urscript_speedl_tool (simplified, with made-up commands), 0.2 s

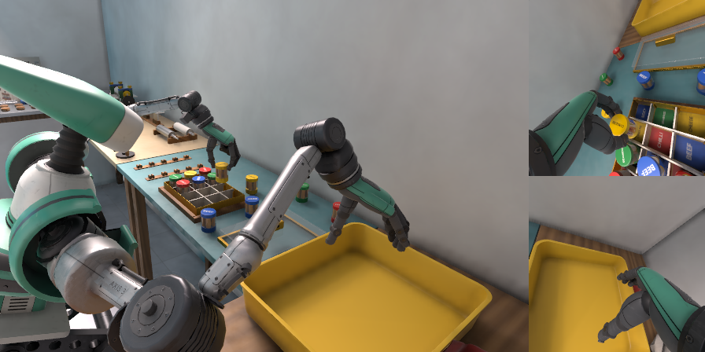R 194 352 551, 0 100 0, 100 0 8, 96, tips 15 -12 123, 21 106 124, 4 106 125, -13 107 122, -28 104 102. L -118 424 1068, -1 100 1, -99 -1 11, 36, tips 15 -20 124, 24 -71 126, 6 -71 125, -10 -43 55, -22 -41 51. Base. Camera 541, 2 39 92, 100 -4 0

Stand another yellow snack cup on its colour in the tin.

right: speedl(in_tool([0.000, 0.000, 0.000, 0.00, 0.00, 0.00]), a=5)
right: rq_move(0)
right: set_thumb([0.000, 0.000, 0.000])
right: set_index([0.000, 0.000, 0.000])
right: set_middle([0.000, 0.000, 0.000])
right: set_ring([0.000, 0.000, 0.000])
right: set_little([0.000, 0.000, 0.000])
left: speedl(in_tool([0.003, -0.004, 0.115, 0.00, 0.00, 0.00]), a=5)
left: rq_move(200)
left: set_thumb([0.000, 0.000, 0.000])
left: set_index([0.000, 0.000, 0.000])
left: set_middle([0.000, 0.000, 0.000])
left: set_ring([0.000, 0.000, 0.000])
left: set_little([0.000, 0.000, 0.000])
set_base([0.000, 0.000, 0.00])
